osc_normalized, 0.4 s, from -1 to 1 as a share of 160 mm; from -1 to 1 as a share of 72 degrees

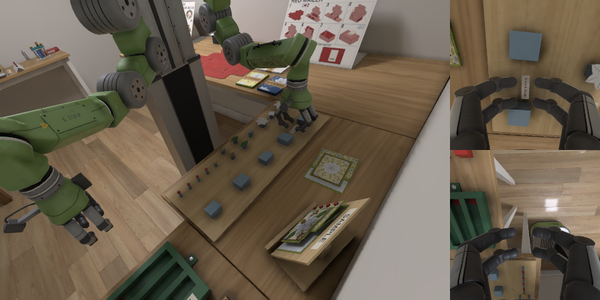R 299 -514 910, 0 3 -100, -100 -1 0, 22, tips 18 -19 131, 18 19 130, -18 19 131, -18 -19 130. L 416 110 823, 0 -2 -100, -100 -7 0, 24, tips 19 20 131, 18 -20 131, -18 -20 130, -18 20 131. Base. Camera 731 -429 1312, -60 43 -67, 70 69 -18

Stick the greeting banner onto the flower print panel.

[0.000, -0.002, -0.001, 0.000, 0.000, 0.000, 0.65, 0.000, 0.000, 0.000, 0.000, 0.000, 0.000, 0.000, 0.000, 0.000, 0.000, 0.000, 0.000, -0.002, 0.001, -0.031, 0.011, 0.003, 0.003, 0.62, 0.000, 0.000, 0.000, 0.000, 0.000, 0.000, 0.000, 0.000, 0.000, 0.000, 0.000, 0.000, 0.000, 0.000, 0.000]
